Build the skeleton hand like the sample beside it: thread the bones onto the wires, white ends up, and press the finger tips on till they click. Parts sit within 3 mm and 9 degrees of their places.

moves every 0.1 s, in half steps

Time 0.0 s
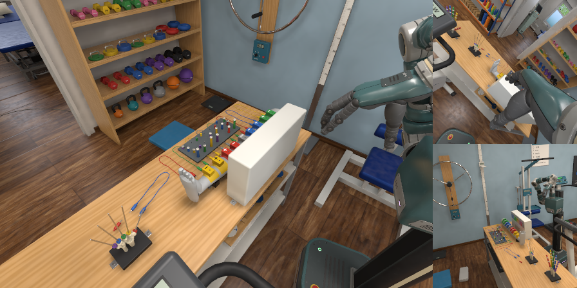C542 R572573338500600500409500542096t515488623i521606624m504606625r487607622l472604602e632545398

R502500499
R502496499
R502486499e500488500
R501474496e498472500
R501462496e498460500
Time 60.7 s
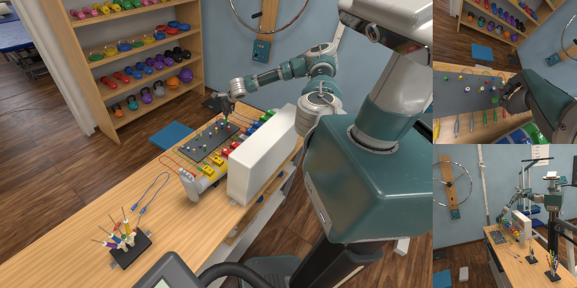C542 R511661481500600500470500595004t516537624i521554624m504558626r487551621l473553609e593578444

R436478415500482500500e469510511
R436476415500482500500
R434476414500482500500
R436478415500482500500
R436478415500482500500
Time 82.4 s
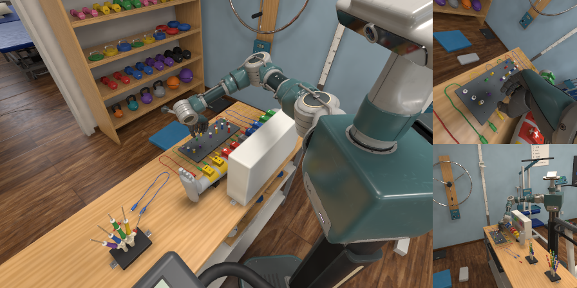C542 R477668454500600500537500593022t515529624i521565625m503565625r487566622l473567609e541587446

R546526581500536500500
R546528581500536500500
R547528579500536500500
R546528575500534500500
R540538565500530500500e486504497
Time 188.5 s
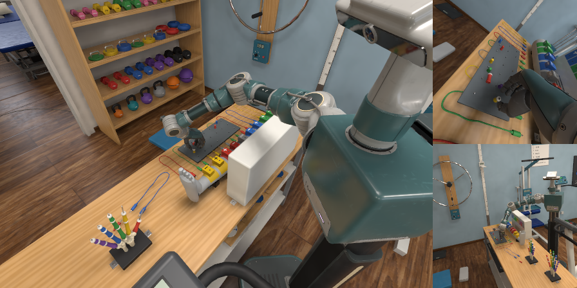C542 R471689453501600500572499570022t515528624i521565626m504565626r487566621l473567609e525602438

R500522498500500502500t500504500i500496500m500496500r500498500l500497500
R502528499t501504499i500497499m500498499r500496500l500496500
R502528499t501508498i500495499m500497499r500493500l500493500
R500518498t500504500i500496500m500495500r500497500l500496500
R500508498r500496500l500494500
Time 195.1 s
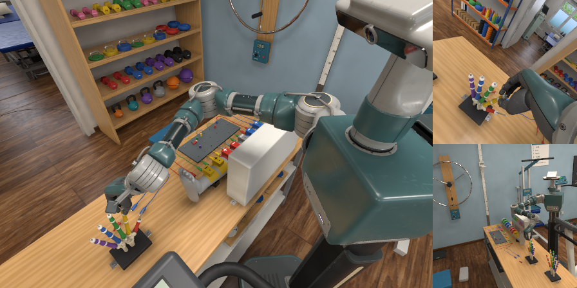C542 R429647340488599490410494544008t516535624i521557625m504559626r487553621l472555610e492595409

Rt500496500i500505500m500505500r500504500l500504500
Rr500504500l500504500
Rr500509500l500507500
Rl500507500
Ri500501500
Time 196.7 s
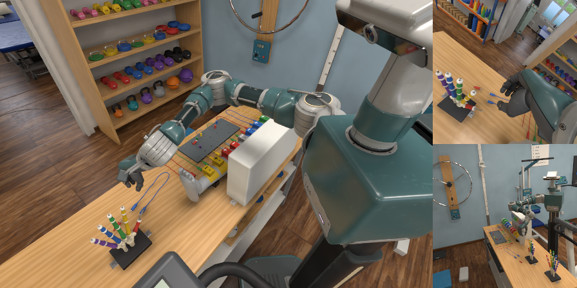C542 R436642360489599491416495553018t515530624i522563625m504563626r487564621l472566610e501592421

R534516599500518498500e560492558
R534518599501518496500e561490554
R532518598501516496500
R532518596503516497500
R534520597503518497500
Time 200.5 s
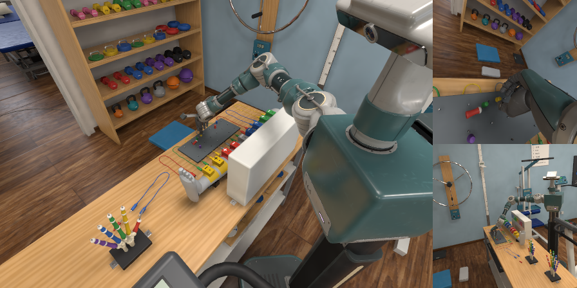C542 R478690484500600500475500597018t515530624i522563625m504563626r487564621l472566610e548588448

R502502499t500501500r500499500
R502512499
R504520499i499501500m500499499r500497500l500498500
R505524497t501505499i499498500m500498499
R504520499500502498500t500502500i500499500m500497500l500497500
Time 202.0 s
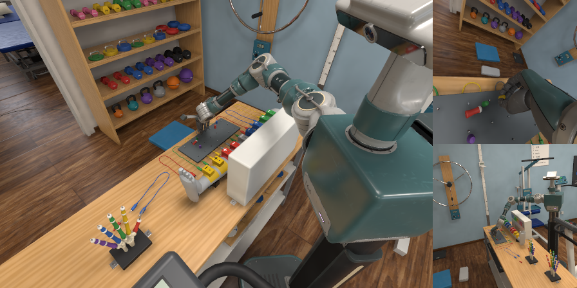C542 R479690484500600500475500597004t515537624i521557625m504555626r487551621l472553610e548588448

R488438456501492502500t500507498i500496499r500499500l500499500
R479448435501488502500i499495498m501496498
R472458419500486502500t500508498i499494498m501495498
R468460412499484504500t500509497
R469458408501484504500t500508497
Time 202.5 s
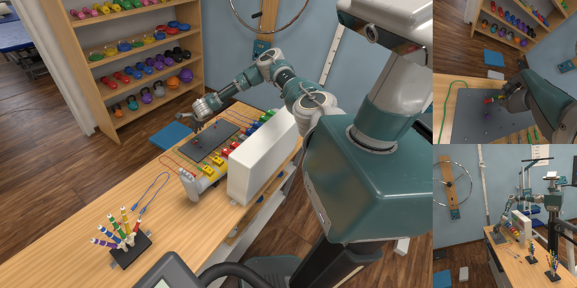C542 R472676467498600500465499594003t515538624i521557625m504555626r487550621l472552610e553585449

R469458406501484502500t500509497
R467460406499484504500
R467460406499484504500
R469458406499484504500
R469458406501482502500
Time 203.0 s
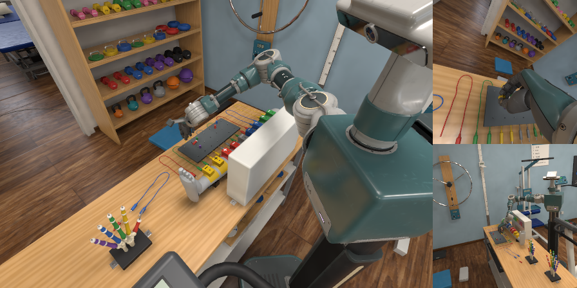C542 R463666442494600500452497588003t515538624i521557625m504555626r487550621l472552610e549585448

R469460406501482502500
R467460406499484504500
R469460406499484504500
R470460404499484504500e452504486
R470462404501484504500e447504483
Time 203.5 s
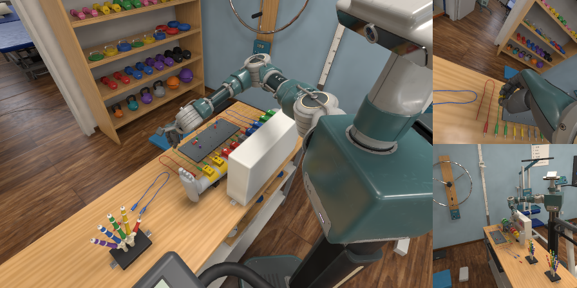C542 R455656420492600500440495580003t515538624i521557625m504555626r487550621l472552610e539588446

R470464404501484502500e443504480
R472466403500482502500
R470466402499482504500
R472470403501484504500
R473472401501484504500
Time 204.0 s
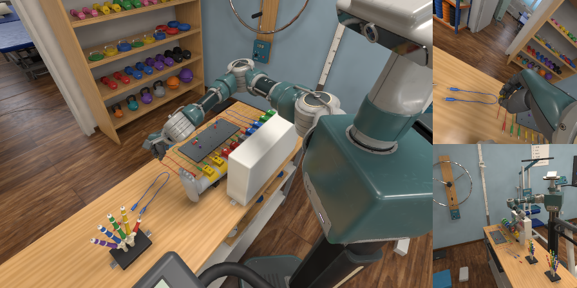C542 R446647392489599499428493569003t515538624i521557625m504555626r487550621l472552610e522590438

R471472400499484504500e436502460
R471472400499484504500e437500456
R473474399501482504500e436498450
R475478399501482504500e439500446
R475478399501484504500e441498445
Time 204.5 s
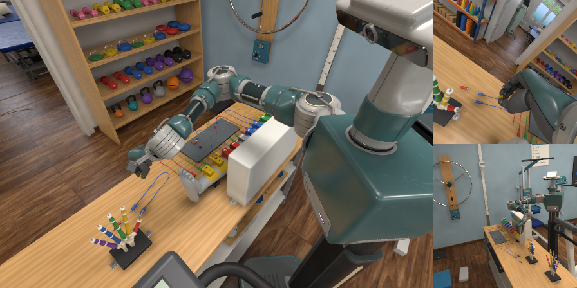C542 R438640365486599497418490556003t515538624i521557625m504555626r487550621l472552610e505590425

R475478399499484504500
R476480406500484502500
R479482419500486502500
R486492439500490502500
R491508461500494502500
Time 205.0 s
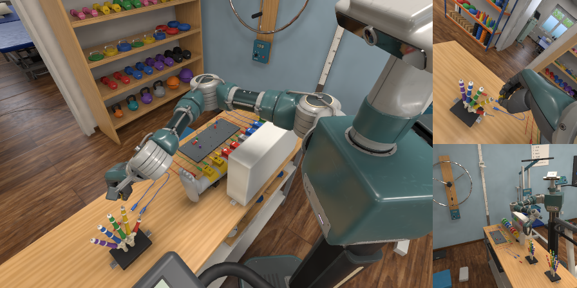C542 R431636343484599495412488546003t515538624i521557625m504555626r487550621l472552610e493590411

R496514481
R500508492
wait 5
R502500499
hold
hold
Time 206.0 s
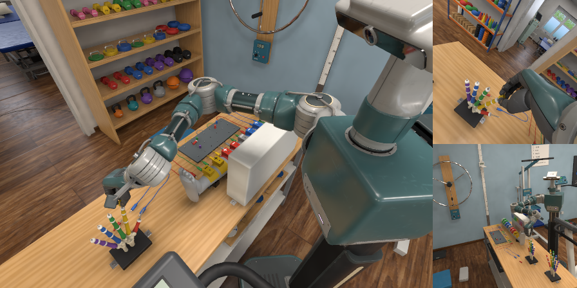C542 R431638340484599495411488545003t515538624i521557625m504555626r487550621l472552610e492592409

hold
R504500499500500502500
R504502501497500503500m500495497
R504504501495500503500
R502508499
R501510496
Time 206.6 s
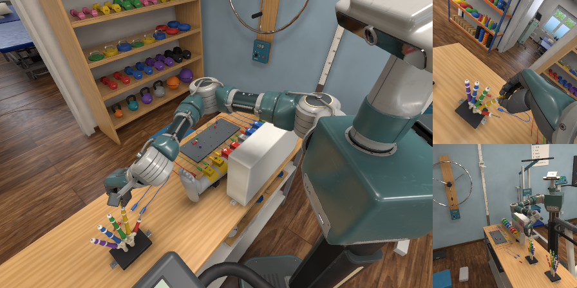C542 R431639341482598492412488545003t515538624i521557625m504554625r487550621l472552610e493593410

R501510496
R501508496
hold
hold
hold
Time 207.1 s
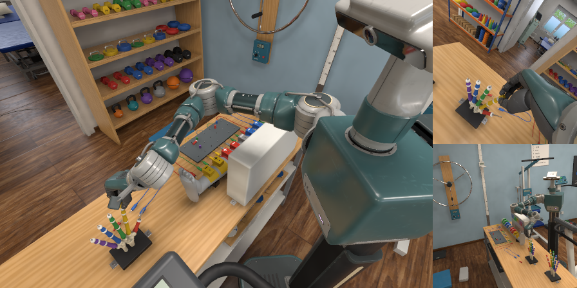C542 R430641340482598492412488545003t515538624i521557625m504554625r487550621l472552610e492594410

R502500499t500504499i500497499m500498499
R502502499t500499500i500499500m500499500e500496500
Ri500501500m500501500r500501500l500501500e500496500
Rt500499500i500502500m500502500r500502500l500502500
R503500497t500498500i500503500m500503500r500503500l500503500
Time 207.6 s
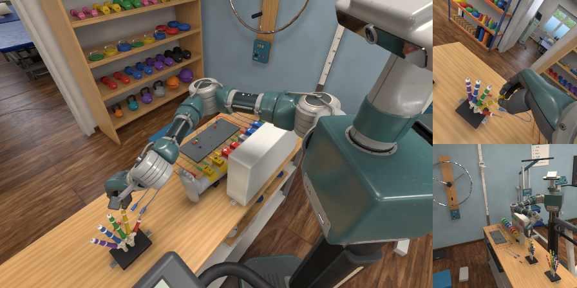C542 R430641341482598492412488545006t515536624i521558626m504556626r487551621l472553610e492593410

Rt500497500i500503500m500503500r500504500l500504500
Rt500496500i500505500m500506500r500509500l501507500
Ri500503500r500510500l500508500
Rt500498500l500507500
Rl500505500
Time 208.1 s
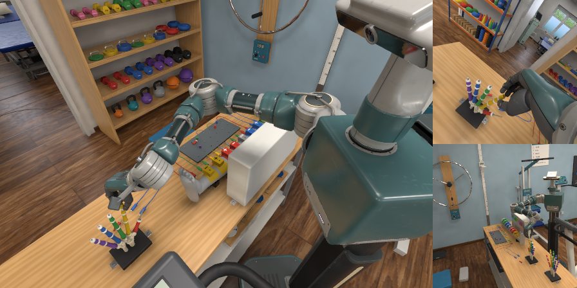C542 R430641340482598492412488545016t515532624i521563626m504562625r487562621l473562610e492593410

Rt500499500
hold
hold
R505484505t500499500i500501500m500501500r500501500l500501500
R509470513t500498500
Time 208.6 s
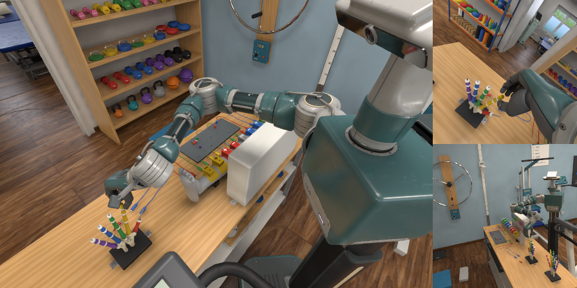C542 R431639341482598492412488545017t515531624i521563626m504563626r487564621l473565610e493593410

R513476530
R519492550502502499500
R523508574503502497500e544490558
R526516587501502496500
R528520595501504496500
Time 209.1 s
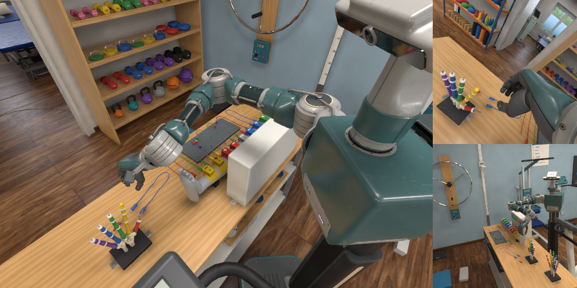C542 R435639356484598493412489546019t515529624i521564626m504564626r487564621l473566610e502590422

R530520596501504496500
R530520596501504496500
R530520596503502497500
R530524596503502497500e578490550
R530524596501504496500e576482543
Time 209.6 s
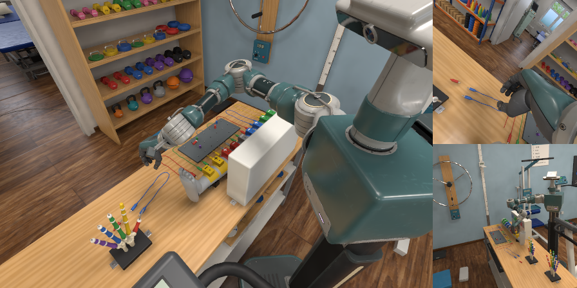C542 R444646385487599495413491549019t515529624i521564626m504564626r487564621l473566610e522590438

R533526594501504496500
R531528594501504496500
R531528594503504497500
R531530594503504497500
R533532592501504496500
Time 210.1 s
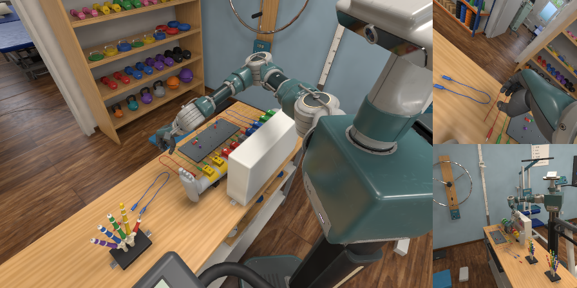C542 R452654411491600497415494552019t515529624i521564626m504564626r487564621l473566610e541586446

R533534592501504496500
R534536590503504497500
R532536590503504497500
R532536590501504496500
R534536590501502496500
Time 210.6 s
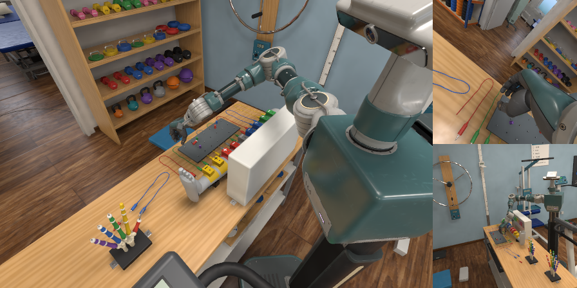C542 R460664436495600498416497554019t515529624i521564626m504564626r487564621l473566610e554583449

R534536590503502497500
R534538590503504497500
R532538590501504496500
R532536590501504496500
R532536588
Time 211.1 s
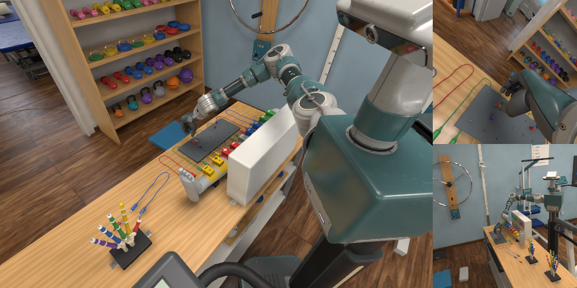C542 R468673458498600499417499556019t515529624i521564626m504564626r487564621l473566610e559581450

R531538584502504499500
R526546570502504499500
R520554552502502499500
R513552530
R505542512
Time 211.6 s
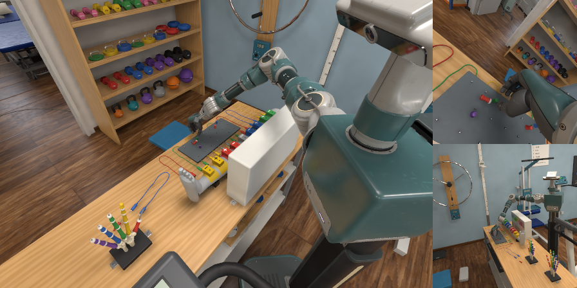C542 R473687476499600500419500558019t515529624i521564626m504564626r487564621l473566610e556584449

R502524499
hold
hold
hold
hold
R505508497500502498500t500501500
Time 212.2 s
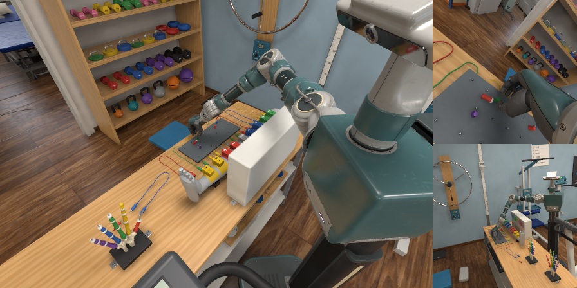C542 R473689476499600500419499558019t515529624i521564626m504564626r487564621l473566610e554586449

R505520497499502498500t500503500i500497500m500497500r500498500l500498500
R505526497t500504499i500498499m500498499
R503524497t500508498i500495499m500497499r500493500l500494500
R503516497t500504500i500495500m500495500r500496500
R503508497i500497501r500495500l500494500
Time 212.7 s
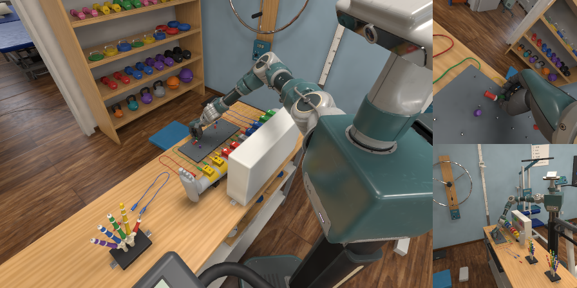C542 R474695476501600500419501559009t515536623i521559625m504560625r487559621l473561610e551588448

Rt500500501i500496500m500496500r500495500l500494500
Rt500503501i500495500m500499500l500494500
Ri500494500r500495500
Rt500505500i500495500r500496500
Rt500503499i500498499m500498499l500498499
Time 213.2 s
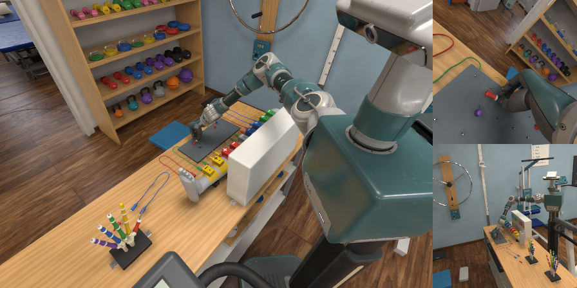C542 R474695476501600500419501559004t515537625i521554626m504558626r487552622l472554610e550589448

Rt501507497i500497498m501496498
Rt501511495i499495497m501495498
R503500497
Rt501510497m500494498r500499500
Rt501509497
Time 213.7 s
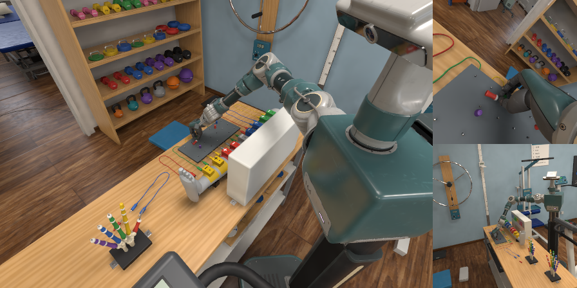C542 R474695476501600500419501559001t515540623i521553625m504558626r487551622l472552609e550589448

hold
Ri500495498
R505488497
R505468497
R503448488
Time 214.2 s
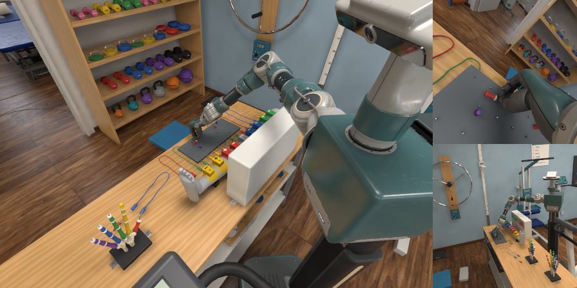C542 R474693476501600500419501559000t516540623i521553625m504558626r487550622l472552609e552587449

R497436477502498500500t500506498i499497499
R488436456502496500500t500505499
R479446433500494502500
R473454417500494502500i500497499
R472456411502492500500t500506498
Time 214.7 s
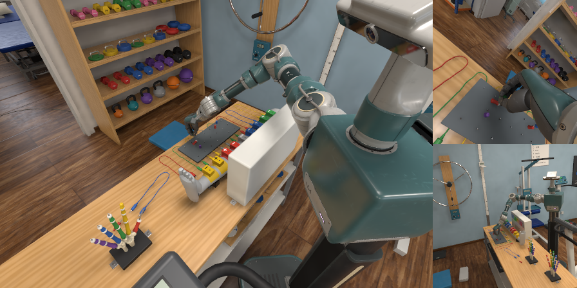C542 R470678463499600500417499556001t515539624i521553625m504557626r487550622l472552609e558582449

R469454406502492500500
R470454404501492502500t500508497
R470454404501492502500t500509497i500497499m501494497
R471454407500492500500i500496499
R469454406500492500500t500509497
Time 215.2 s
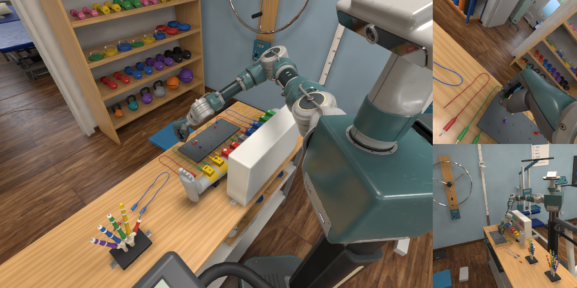C542 R461666438498600502413498549001t516539624i521553625m504557626r487550622l472552609e555583449

R471456407501492502500t500507497i499497499
R469456406501492502500t499506498i499498499e458508494
R469456406500492500500e449506492
R470458404500492500500e443508488
R470460404501492502500m500495498e442508486
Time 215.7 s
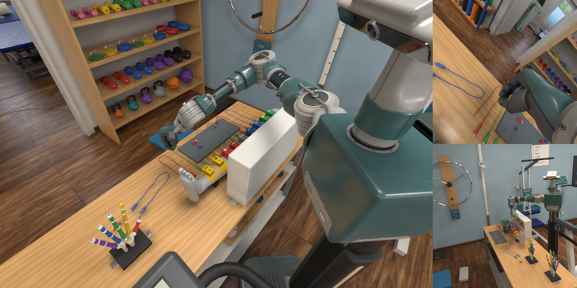C542 R453655413497600503410496543001t515539624i521552625m504557626r487550622l472552609e543586447

R470462404501492502500
R468464402501492502500
R468466402502490500500
R468468402502490500500
R468470402500492502500
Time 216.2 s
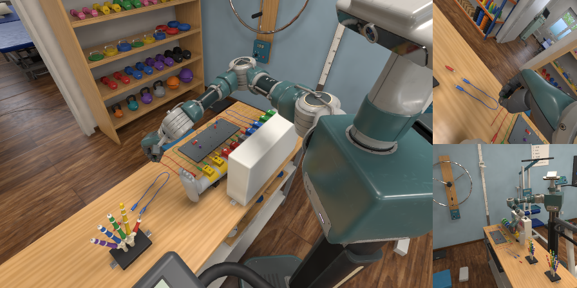C542 R444646388496600504407495535001t515539624i521553625m503557626r487550622l472552609e523588439

R467472399500492502500e423498453
R467472399501492502500
R467474399501492502500
R467476399502492500500
R466476401502492500500
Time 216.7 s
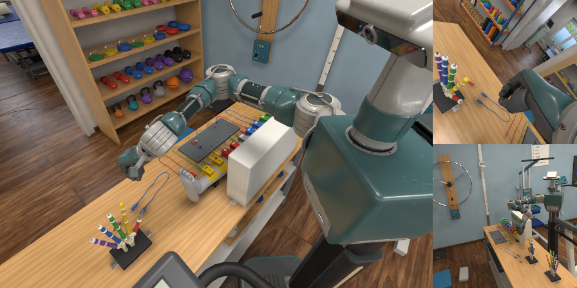C542 R434639362494600505404493529001t515539624i521553625m503557626r487550622l472552609e503589424

R468476402501492502500e439494430
R469478400501492502500e444492427
R471478407501492502500e450492426
R474482420500494502500e462494437
R482492440500496502500
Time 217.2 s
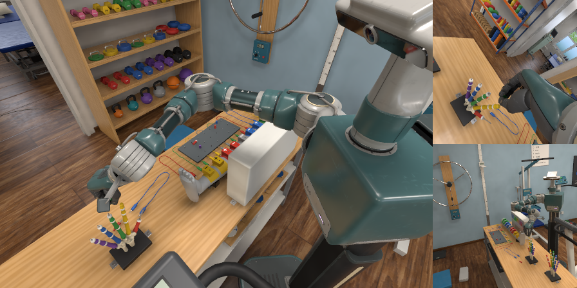C542 R426634339493600505403492522001t515539624i521553625m504557626r487550622l472552609e489587404

R489508462500496502500
R496514483
hold
Ri500499500m501494497
hold
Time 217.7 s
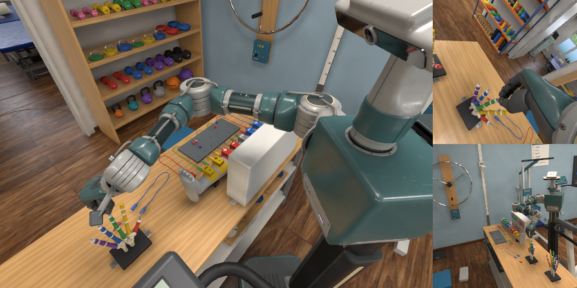C542 R423635332492600505402491520001t515539624i521553625m504557626r487550622l472552609e487588400

R503500497
R503502497
R500506498500500498500
R500508498503500497500
R502510499
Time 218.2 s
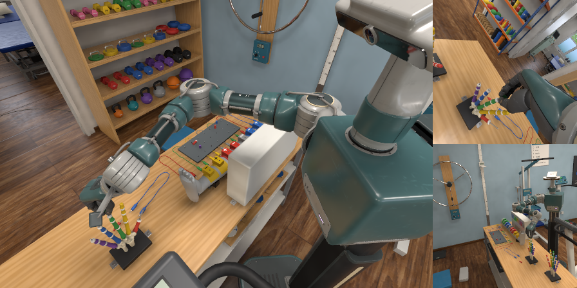C542 R423637332493600506402492520001t515539624i521553625m504557626r487550622l472552609e486588400

R503510497
R502510499
R502508499
R502506499
hold
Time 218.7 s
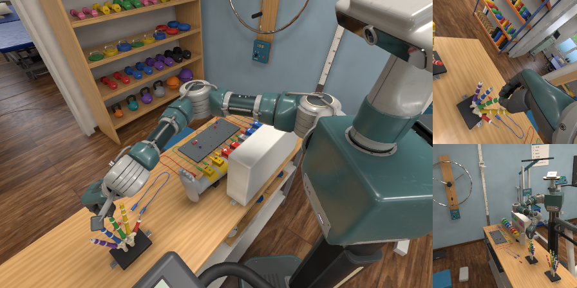C542 R423639332493600506402492520001t515539624i521553625m504557625r487550622l472552609e486589399

hold
R502502499t500505499m500495498
R502504499t500501500i500499500m500499500
Rt500499500i500501500m500501500r500501500l500501500
R502504499t500498500i500502500m500502500r500502500l500502500
Rt500498500i500503500m500502500r500503500l500503500
Rt500497500i500504500m500502500r500503500l500503500
